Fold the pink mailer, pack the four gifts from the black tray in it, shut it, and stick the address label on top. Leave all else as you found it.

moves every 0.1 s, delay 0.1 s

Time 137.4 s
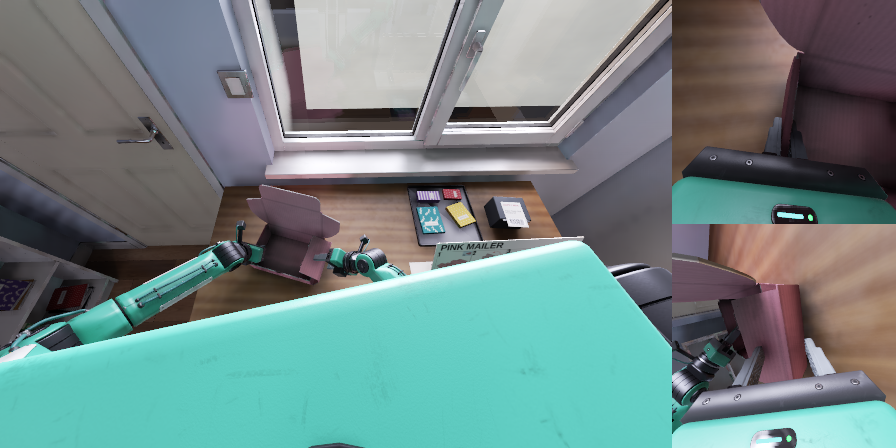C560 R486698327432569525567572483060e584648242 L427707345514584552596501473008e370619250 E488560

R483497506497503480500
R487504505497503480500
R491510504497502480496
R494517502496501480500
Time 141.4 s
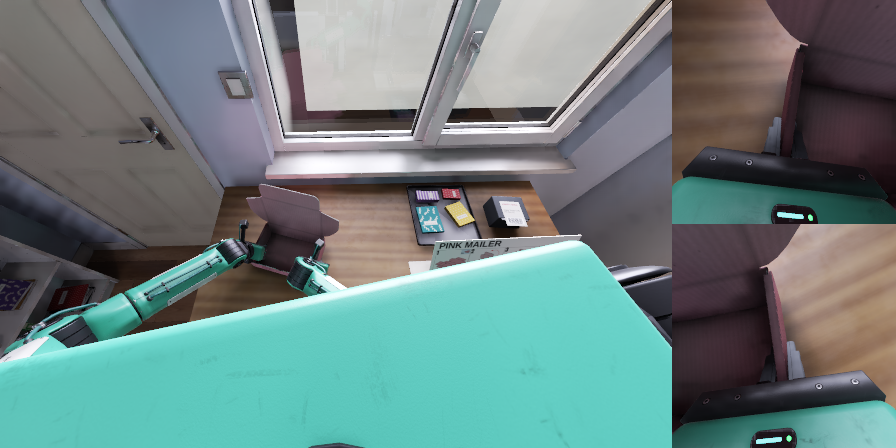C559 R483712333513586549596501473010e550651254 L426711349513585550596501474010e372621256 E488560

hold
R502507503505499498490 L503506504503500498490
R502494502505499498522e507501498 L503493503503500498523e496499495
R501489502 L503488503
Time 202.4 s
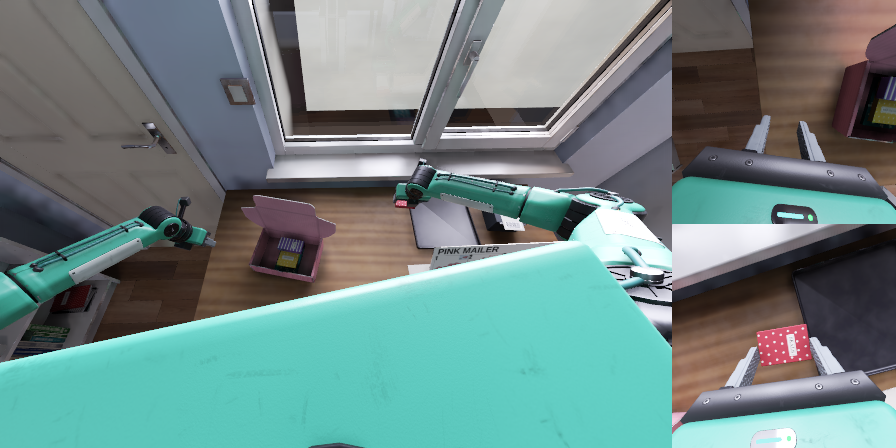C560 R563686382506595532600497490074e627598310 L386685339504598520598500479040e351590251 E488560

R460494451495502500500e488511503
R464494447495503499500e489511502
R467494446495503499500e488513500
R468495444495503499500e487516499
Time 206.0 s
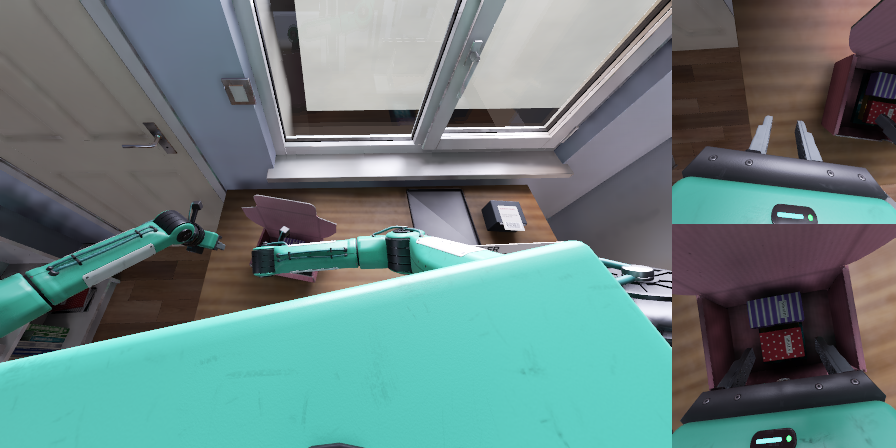C560 R458699331505592539598502482089e548631310 L398688336505598520598500479034e354594253 E488560

R563490496487499511460e581494502 L552514485501499500500
R564494495486498511460e581489497 L542523489
R564493495486498511460e580483493 L530531494
R562493495487499511479e577478490 L516532500
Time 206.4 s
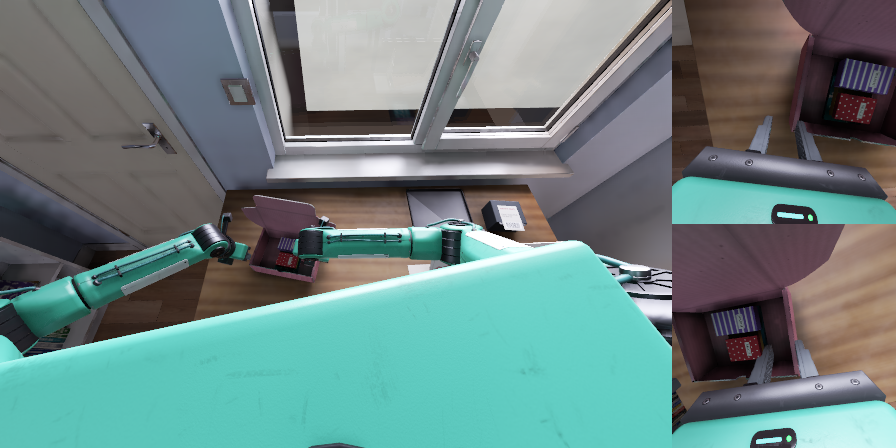C560 R483693330490597521598514483021e580628312 L418696331504598521598501481034e360604256 E488560

R559494500487499511500 L506528502500500500466
R545496523490498514500 L502516502
R527499547495499516500 L501505500
R514500557499500515500
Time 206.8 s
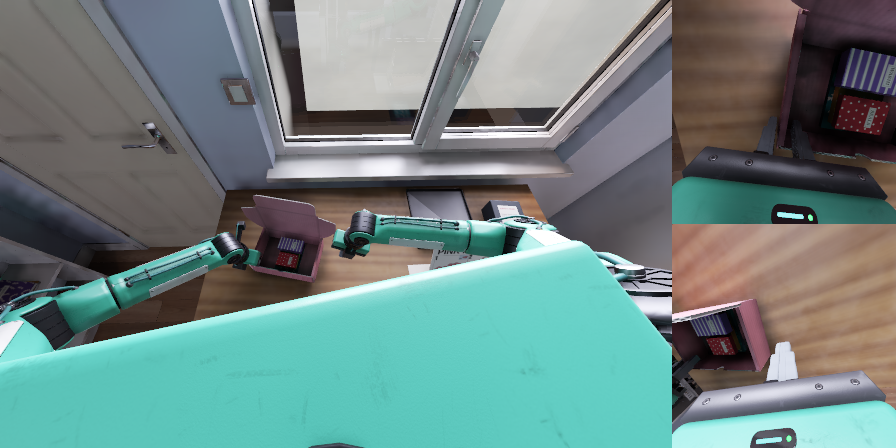C560 R506691333472596503594528482000e609618309 L423708331504598521598500481011e366610259 E488560

R506499554502500514500
R492499539503500511500e493498509
R479500521502501508500
R473500504
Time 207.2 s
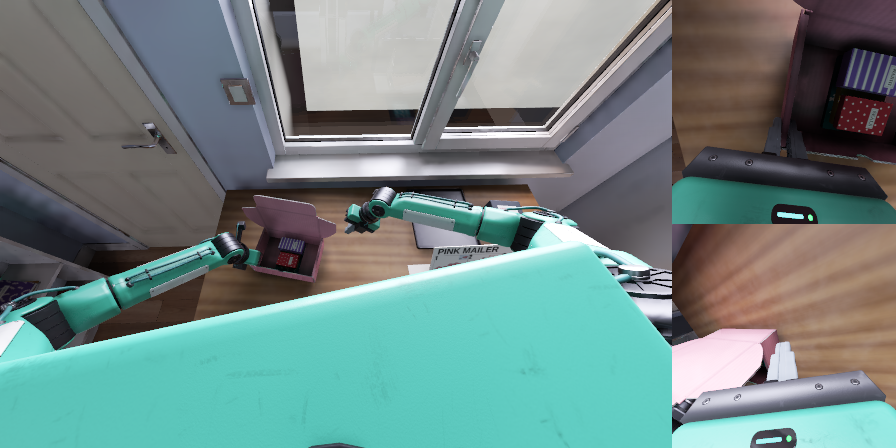C560 R508691355453588504587546482000e612614311 L423708331504598521598500481009e366610259 E488560

R475501493
R485501492
hold
hold
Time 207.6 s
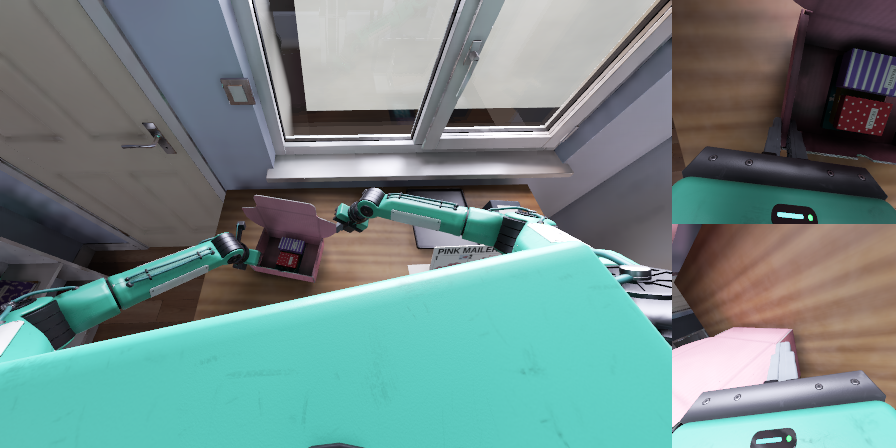C560 R499691355450587505585549482000e606617312 L423708331504598521598500481009e366610259 E488560

hold
hold
hold
R501499499
hold
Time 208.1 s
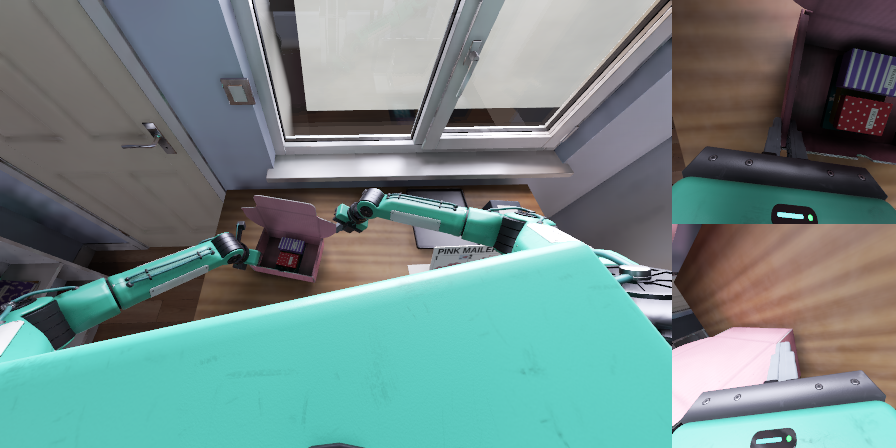C560 R499691355450587505585549482000e606617312 L423708331504598521598500481009e366610259 E488560

R501500499
hold
hold
R496497483504500500500
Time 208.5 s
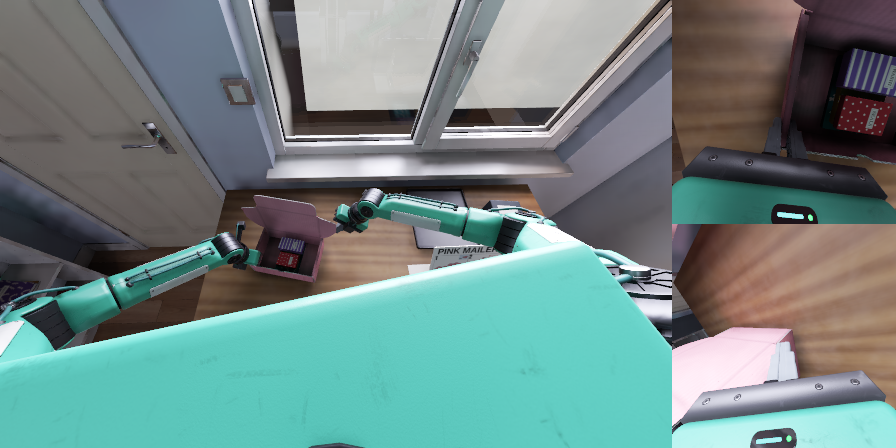C560 R499692355451587505585549482000e606617312 L423708331504598521598500481009e366610259 E488560

R492496468509501500500
R490498465512503500500
R487501471515504499500
R480502477519505498500
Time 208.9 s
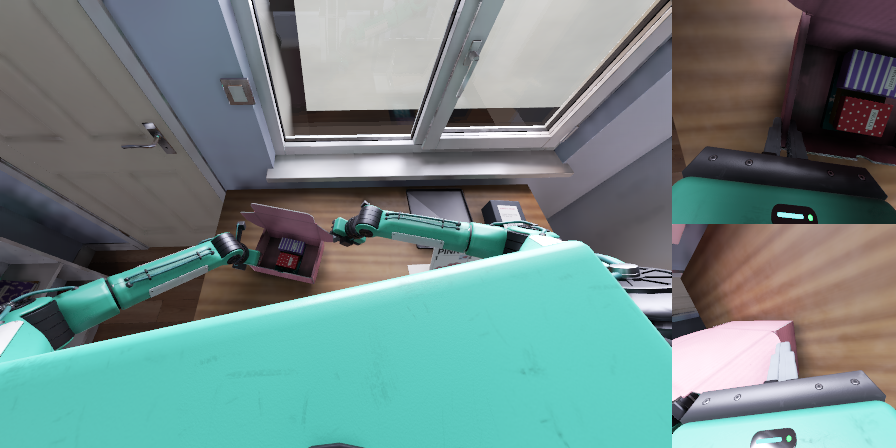C560 R496691344452586518585551486000e608621306 L423708331504598521598500480009e366610259 E488560

R475502484523506496500
R475499493521506493500e468529477
R476497499516506490500
R478496504510506487500
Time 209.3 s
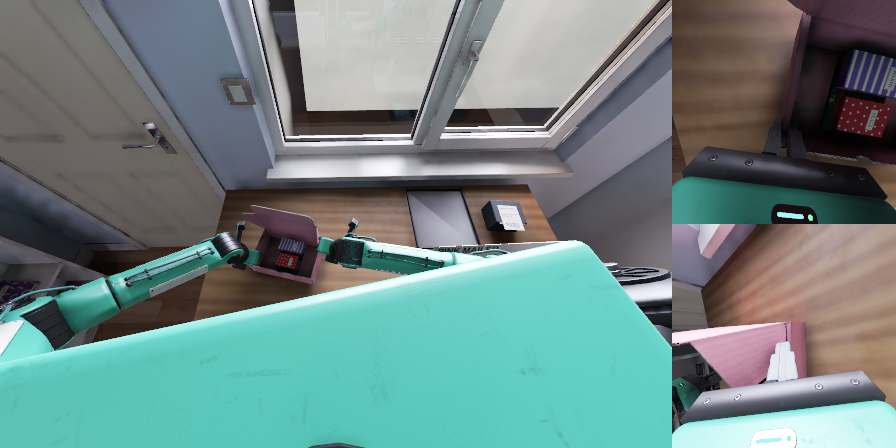C560 R487692339461580547588547494000e600633293 L423708332504598521598500480009e366610259 E488560

R481496506505505486500
R482495509501504487500
R483495510500503489500
R485495513499502490500
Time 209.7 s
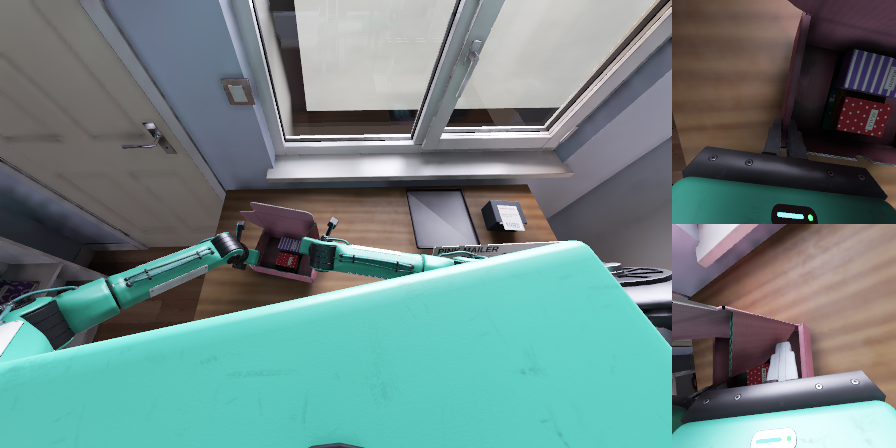C560 R479690342481582554595529490000e583639294 L422708332504598521598500481009e366610259 E488560

R488496515499502491500e469497517
R492497515499502492500e474495516
R494499515499502493500
R496499514499501495500
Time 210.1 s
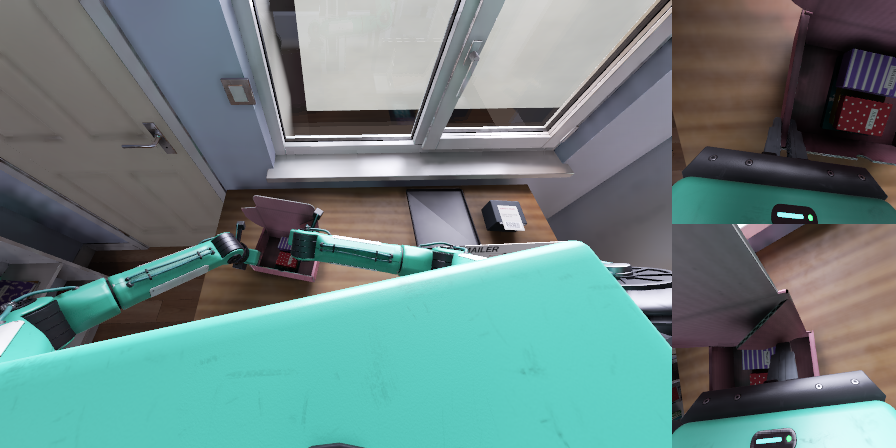C560 R475690348494585553598516486000e571638300 L423708332503598521598501482009e366610259 E488560

R498499513
R500499508500500499500
R503499500500500501500
R507500484501499506500
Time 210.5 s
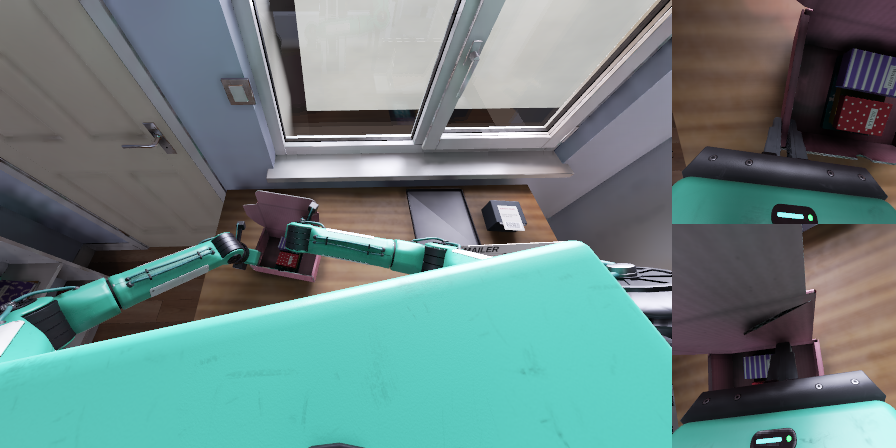C560 R474690352497585552598512485000e566637303 L423708332503598521598500482009e367610259 E488560

R514500468500497511500e535505483 L501499499500501500519
R526497460491497508500e542501486
R534494458481498502534e536497492
R524498455478500495500e513500495
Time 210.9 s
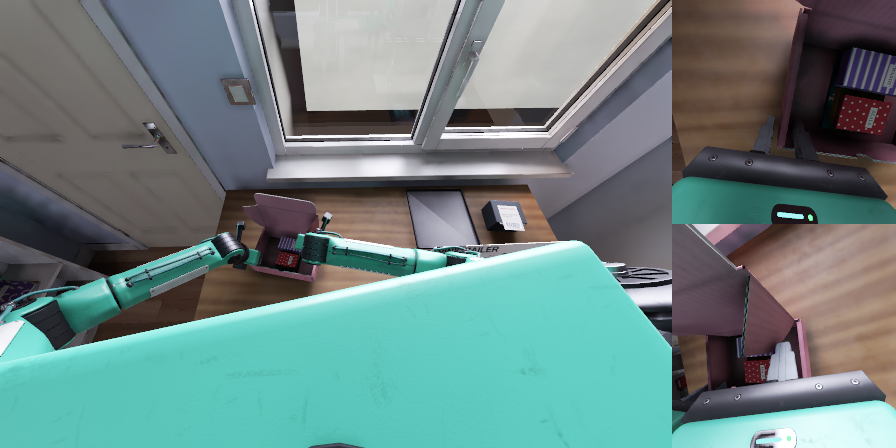C560 R482689339487588545597522487000e578638297 L423708332504598521598500481028e366610259 E488560

R507507452480501490500e488506494 L500496500
R490524458486501488500e469510492 L499485498
R481539468493501489500e462511490 L497472498499500499500
R487543484497501493500e472508492 L490468506496500497500
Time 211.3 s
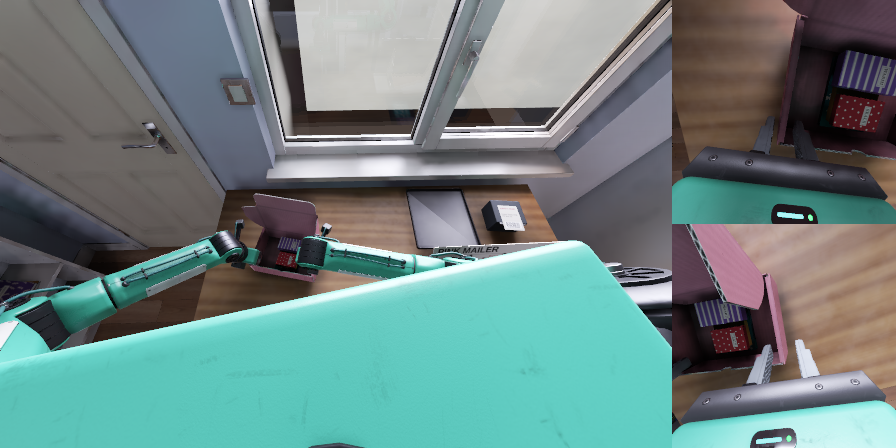C560 R483695321500598522598504482034e577640294 L422703331504598521598500481028e365609259 E488560

R497537498499501498466e487504495 L482471517493501495472
R503521504 L475478527489501493500
R502506502 L471484532487501491500
R501500500 L469487532487501491500
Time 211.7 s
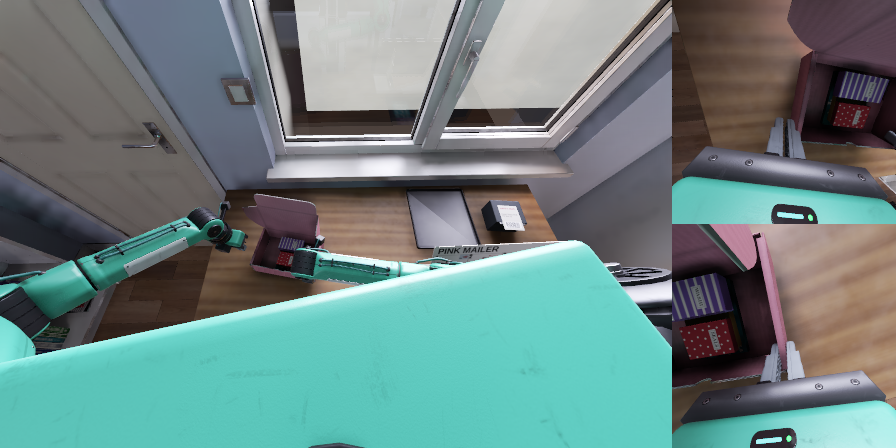C560 R481708320504598521598500481009e569643291 L413693340513599508597489481000e361601262 E488560

L471488533488501490500
L485493540490501489500
L500497548492501489500
L510499547494501490500
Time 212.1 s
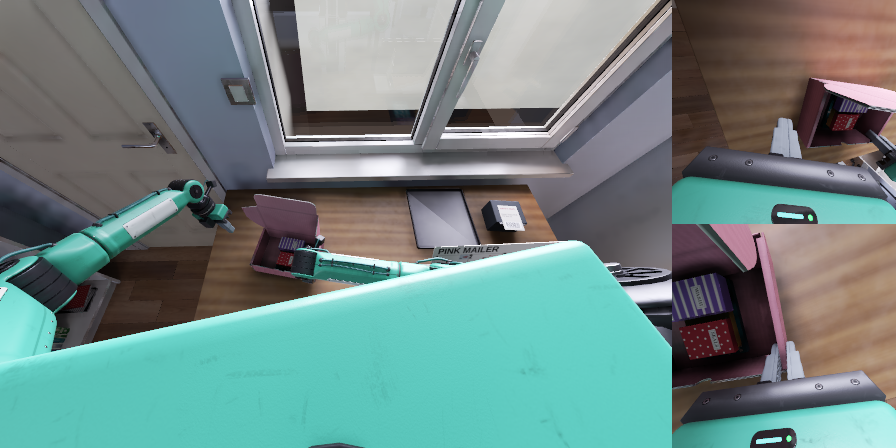C560 R481708320504598521598500481009e570643292 L404689356529595492594470482000e368600274 E488560

L512499540496500491500
L512499536498500492500
L518499525499500492500
L527499512499500493500
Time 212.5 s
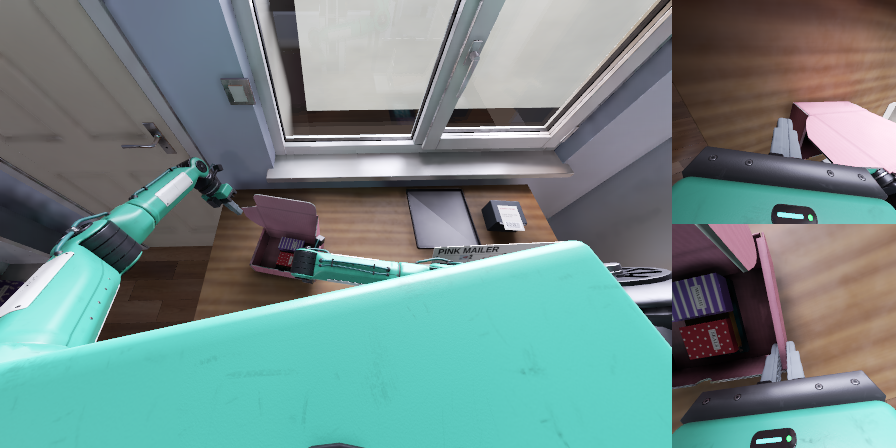C560 R481708320504598521598500481009e569643291 L408689374543589487588455484000e388602293 E488560

L528501497499500496500
L524502485e488506488
L515502483e484504486
hold
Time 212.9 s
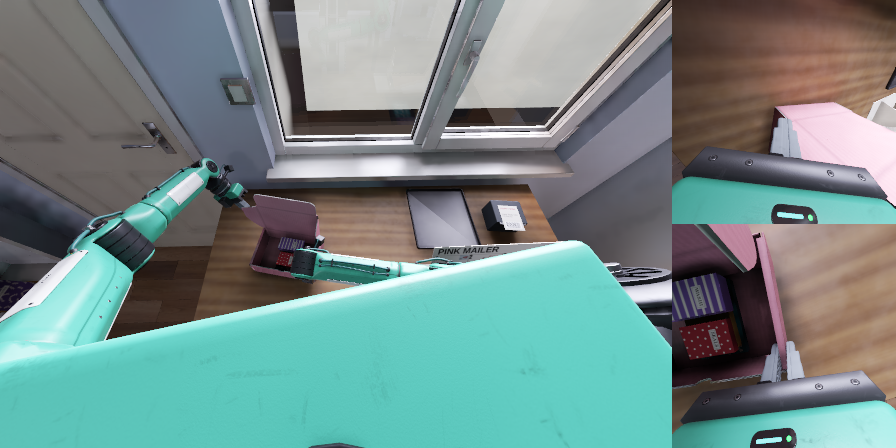C560 R481708320504598521598500481009e569643291 L419690372548587486585450484000e392604295 E488560

hold
hold
hold
hold
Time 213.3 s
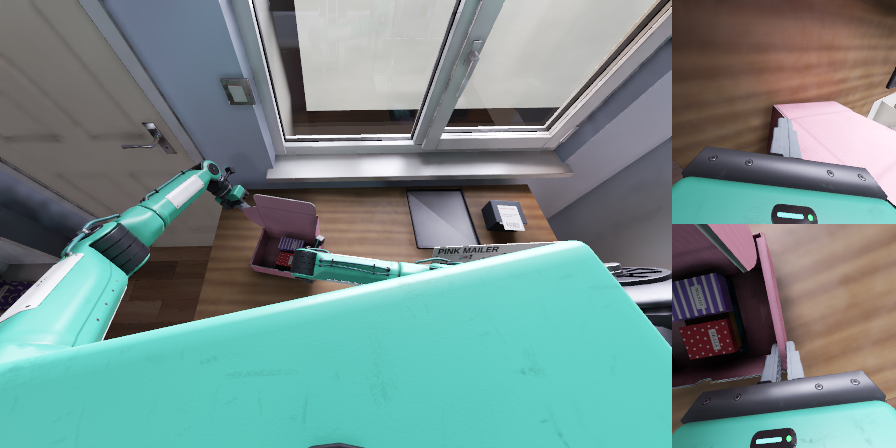C560 R481708320504598520598500481009e569643291 L419690371548587486585450484000e390604294 E488560

L501498498
L500498497
L500498498
hold
hold
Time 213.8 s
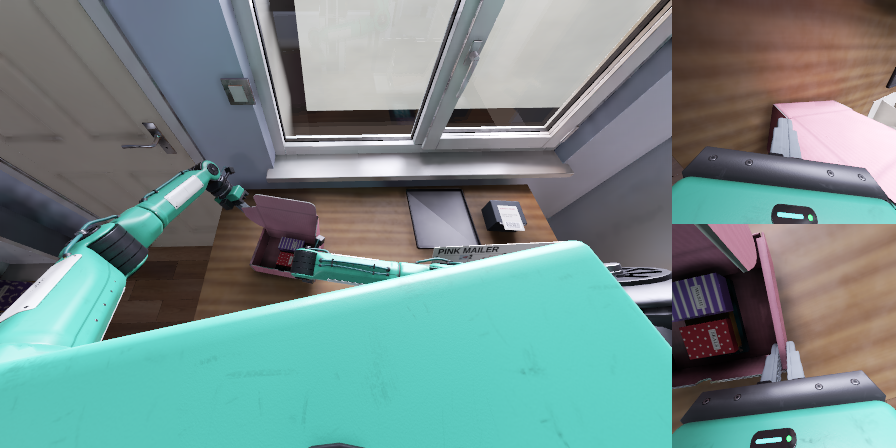C560 R481708320504598520598500481009e569643291 L419690371548587486585450484000e390604293 E488560

L500499496501499500500
L497499484504498499500
L494500471508497497500
L495501466511497496500
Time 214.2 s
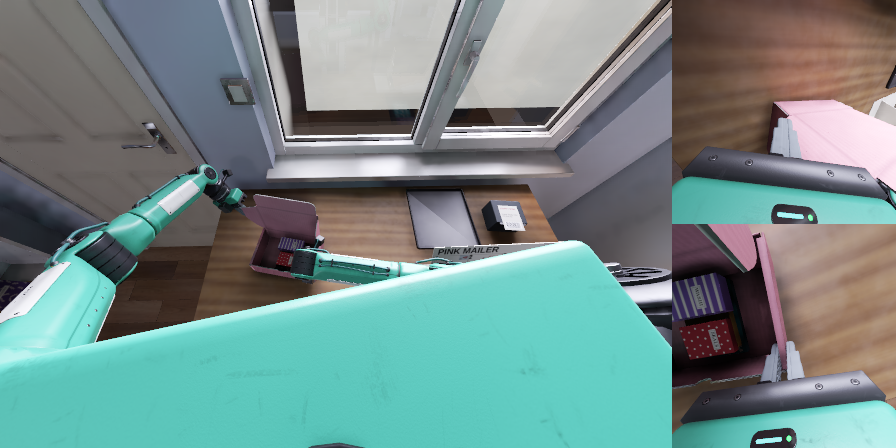C560 R480708319504598520598500481009e569643291 L418690367549587490585450484000e385605289 E488560

L500502468514496496500
L510503472518495495500
L518503476522494495500
L522501483521494498500e484506461
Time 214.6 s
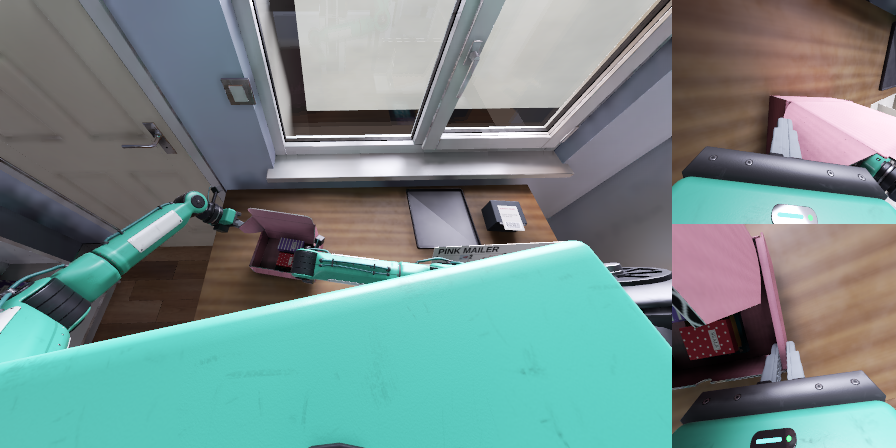C560 R481708320503598520598500482009e570643291 L420691355554583514584450478000e370609267 E488560

R501500500500501500500 L522498490518494503500
L522496495514495508500
L523496497510496511500
L523496500506496511500
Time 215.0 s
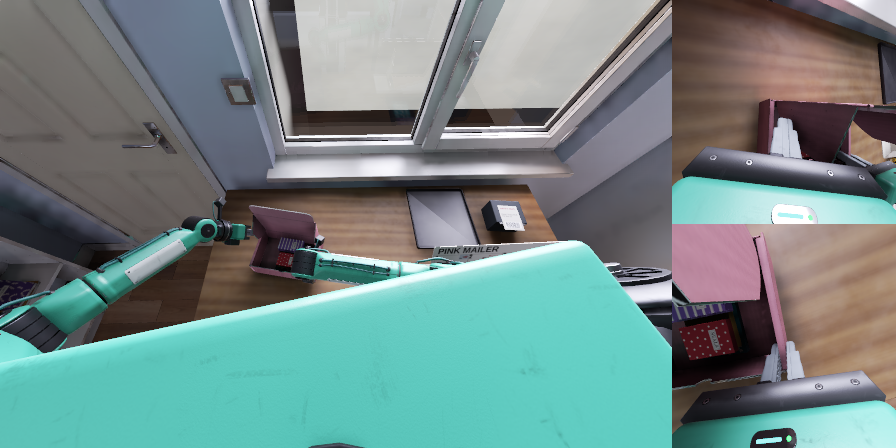C560 R481708320504598521598500482009e570643292 L428690352545580539589463474000e364610255 E488560

L524496502504497510500
L521496506503498509500
L519497509503498509500
L516498511503498509500
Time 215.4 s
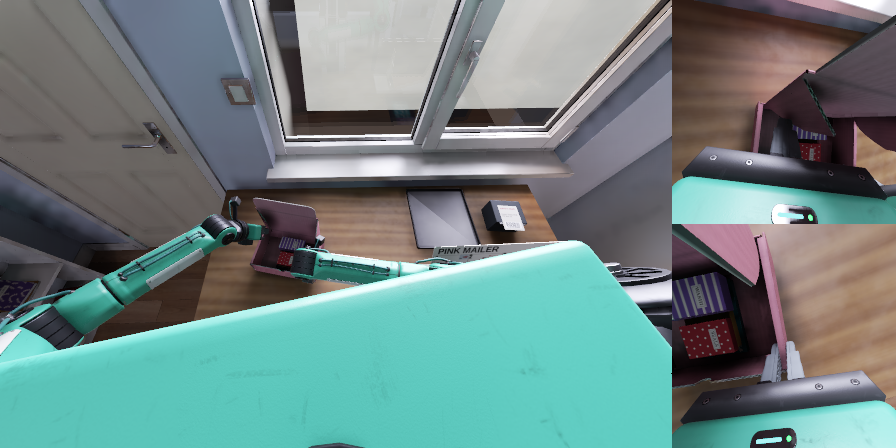C560 R481708320504598520598500481009e569643291 L436689354531584545595478476000e368614256 E488560

L514498511502498507500
L511499511501498505500
L509500511
L506500507
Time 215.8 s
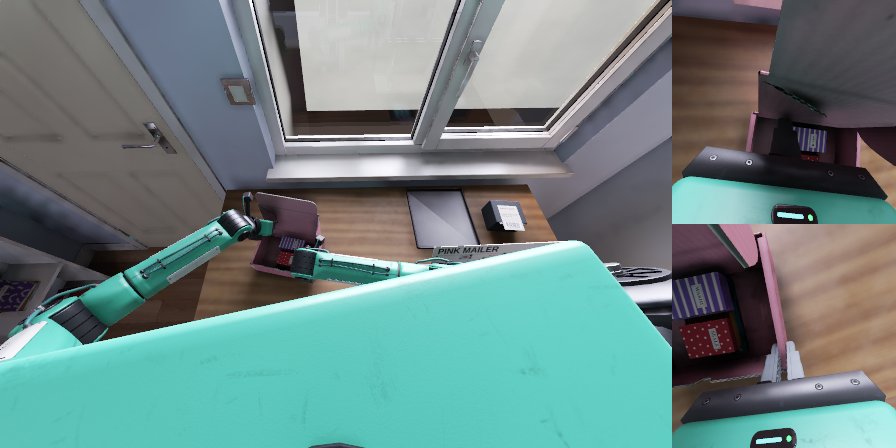C560 R481708320504598520598500480009e569643291 L441689359521585548597488479000e374618261 E488560

L501499500500501499500
L489499487499502494500
L476499476496503490500e472481483
L461496473488502496500e470471491
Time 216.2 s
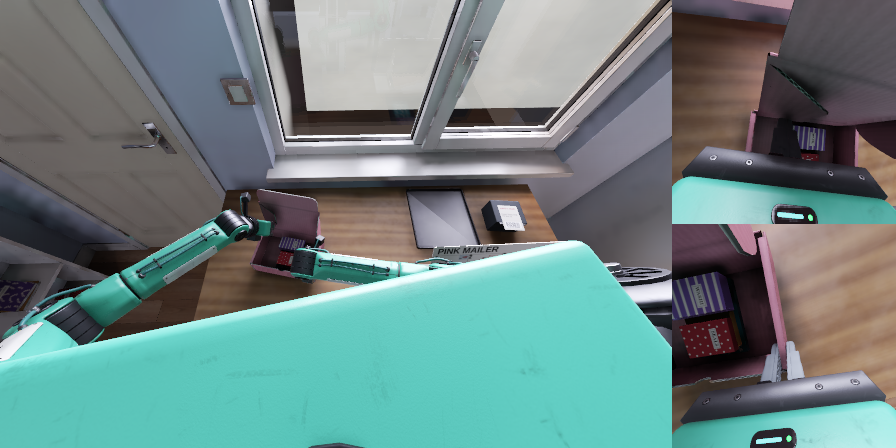C560 R480708320504598520598500481009e569643291 L438689356527584546596482477000e372617260 E488560

L454490477482503505500
L460480486484510507500
L471473494490518506500
L481469502495525505500
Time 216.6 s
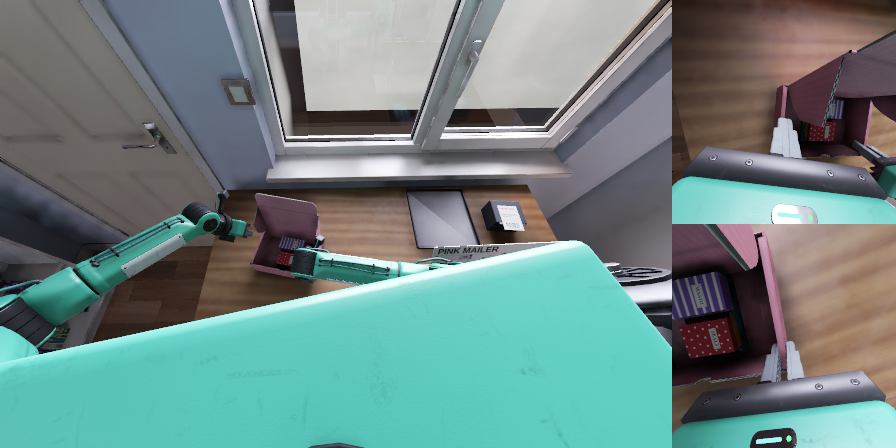C560 R481708320504598520598500481009e569643291 L421683348527593525594481471000e362605258 E488560

L489471507499529505540
L495472511501531505540
L498473512502531505540
L499473513502531505523
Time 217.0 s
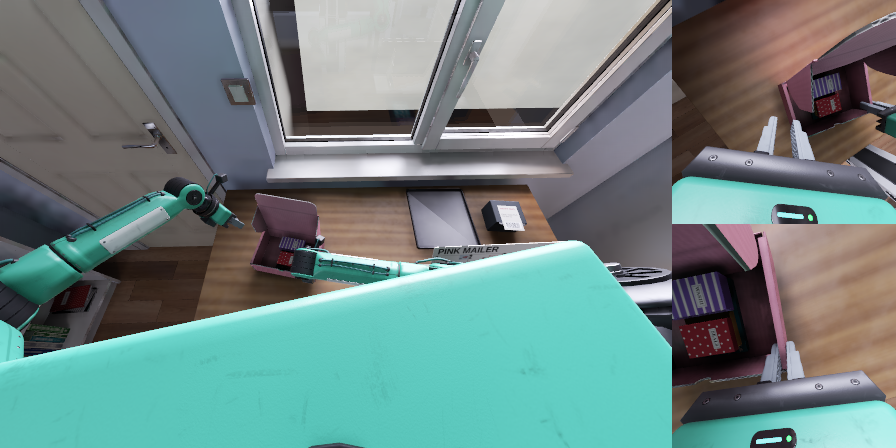C560 R481708320504598520598500481009e569643291 L416671352528595513574487434032e359596264 E488560

L500473513503531505500
L502474512503531505500
L505477512503531505500
L510478512503531505500e511487526
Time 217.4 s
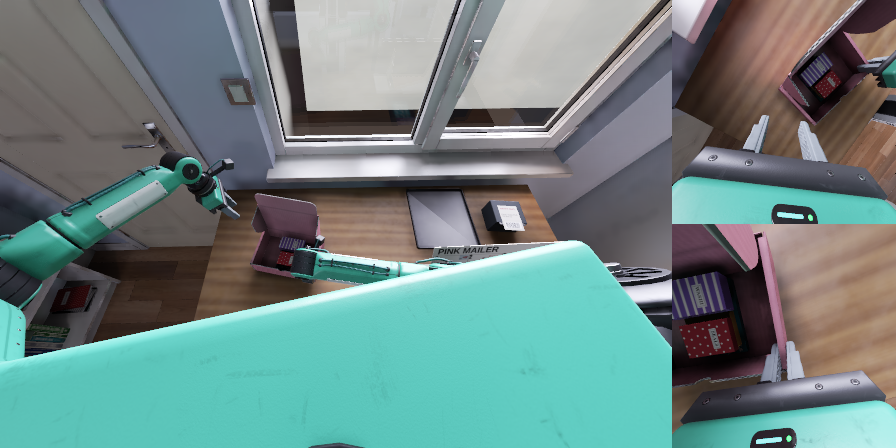C560 R481708320504598520598500481009e569643291 L416660357525597504537495407044e361591273 E488560

L515480511502531505500
L519481511502531504500
L520484509502528503500
L512490505502517502500
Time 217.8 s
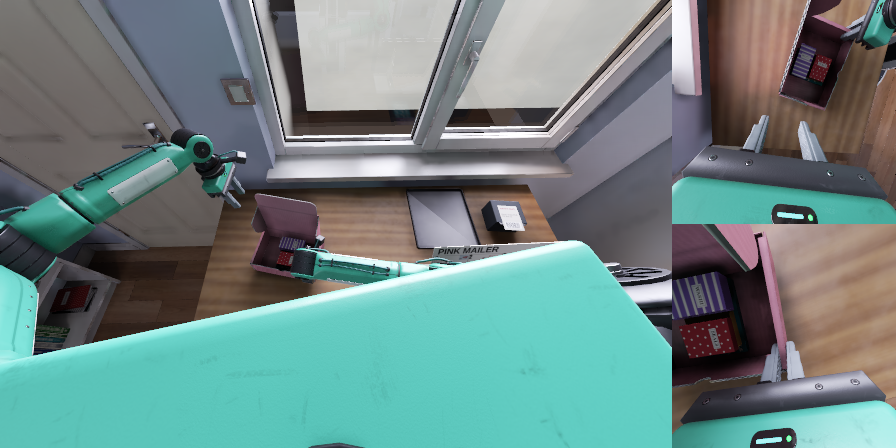C560 R481708320504598520598500481009e569643291 L423652363519598497491499400044e366586283 E488560

hold
L500499499
hold
hold
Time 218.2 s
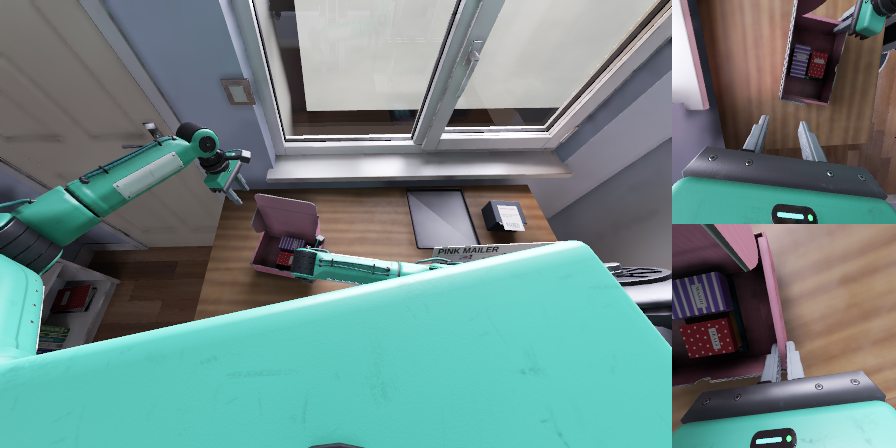C560 R481708320504598520598500481009e569643291 L424650364517598497481500402044e368585286 E488560

hold
L502500499
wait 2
L501499500
hold
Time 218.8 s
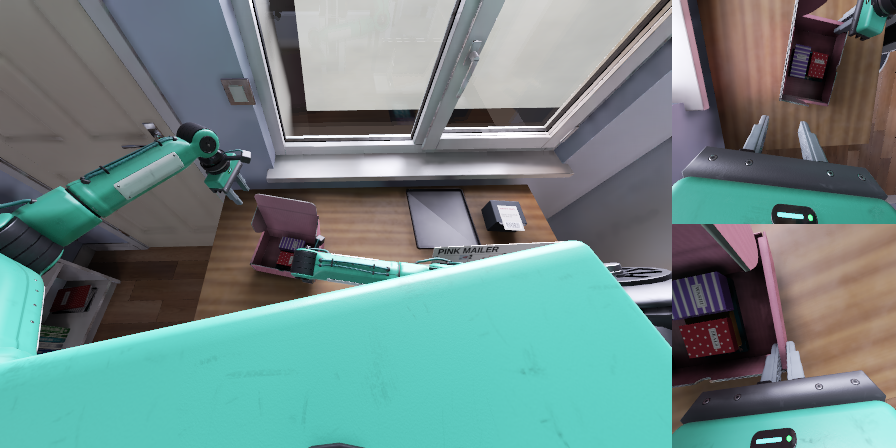C560 R481708320504598520598500481009e569643291 L425651364517598497482500402044e368585286 E488560

hold
L522499499500500504500
L542499498500500508500
L551499496501501510500e529500528
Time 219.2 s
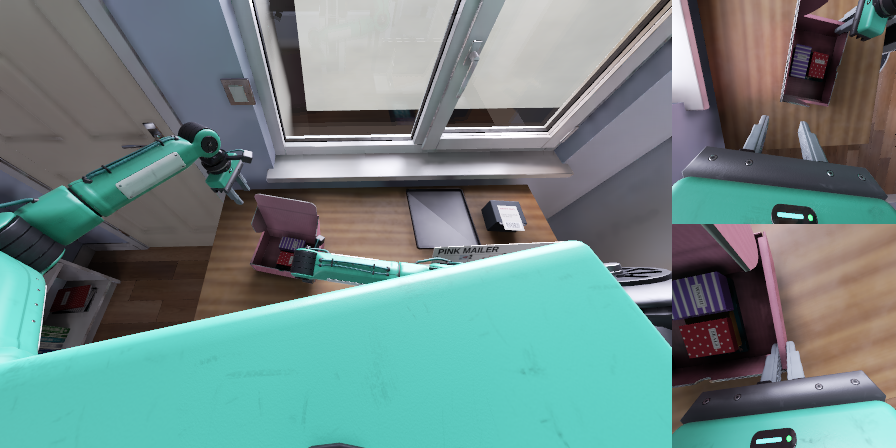C560 R481708320504598520598500481009e570643291 L428651364515599497482500402044e370585288 E488560

L547498493501500510486e527498525
L537498492501500508500
L525499494501500505460
L514499496501500502460
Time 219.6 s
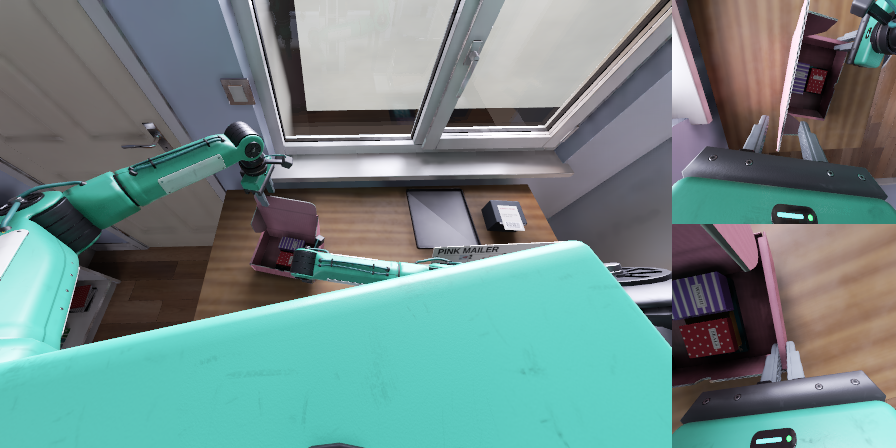C560 R480708319504598520598500481009e569643291 L447651362501600497482498402044e380585298 E488560

L504499498501500501460
hold
L500499499500500500475
hold
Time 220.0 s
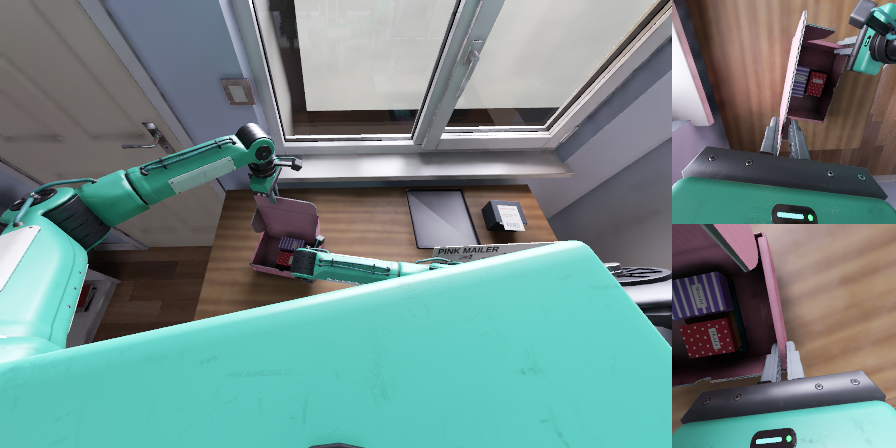C560 R481708320504598520598500481009e569643291 L450651361499600499482498402004e383585300 E488560

hold
hold
L501499498502500499500
L499501493516500497500
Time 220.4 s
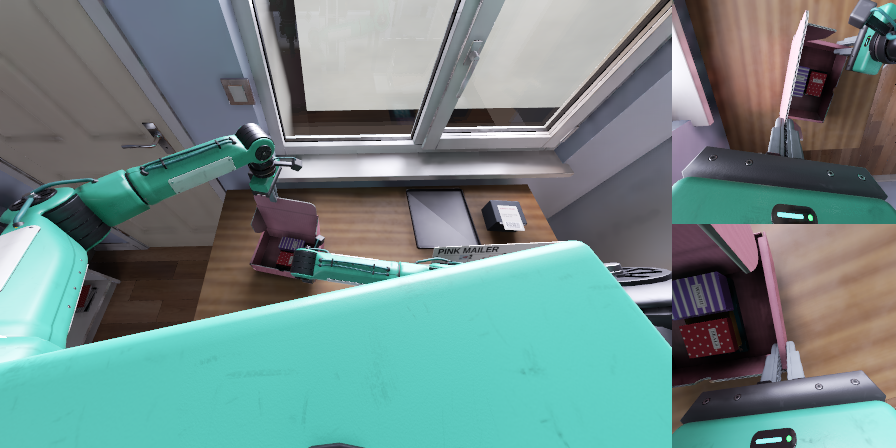C560 R481708320504598520598500481009e569643291 L450651361499600499482498402002e383585300 E488560

L498502487530500494500
L496506481536500492500
L496509480537501492500
R501500499 L497513480529501493500
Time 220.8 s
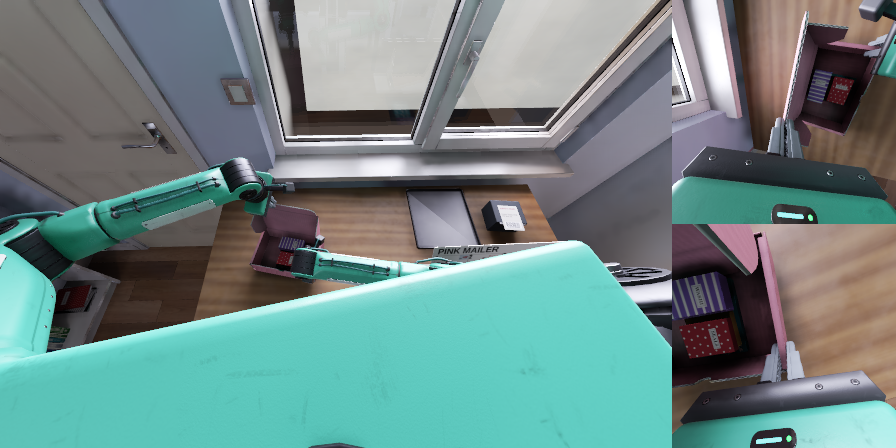C560 R481708320504598520598500481009e569643291 L449651356507591540483541410002e370589287 E488560

L498517482519501495500
L499523485
L499530487496500501500
L500535491485500503500
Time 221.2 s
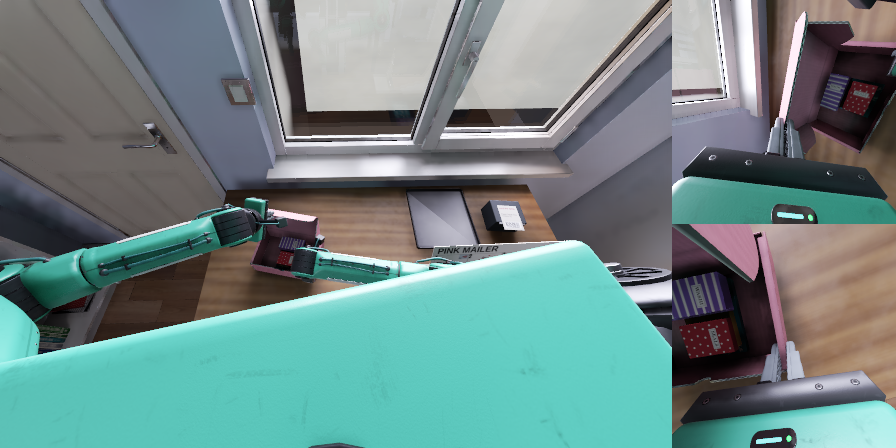C559 R481708321504598520598500481009e569643292 L448656350512577563486564425004e363598270 E488560

L501536496478500504512
L501534497472500506500
L500528498468500507512
L501519501470501507500
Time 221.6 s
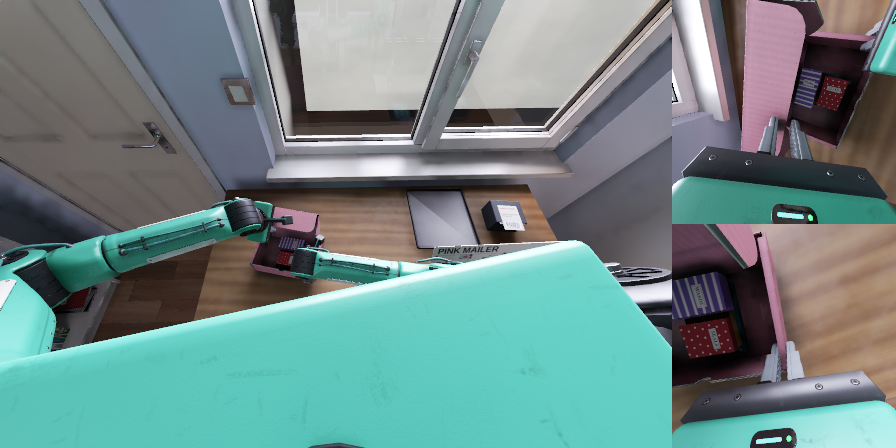C560 R481708320504598520598500481009e569643292 L448670348506593536483537409028e368598277 E488560

L502513504474500506504
L502508507481500504500
R501500499500500500519 L502503505487500502500
L499490491493500502500e501492506
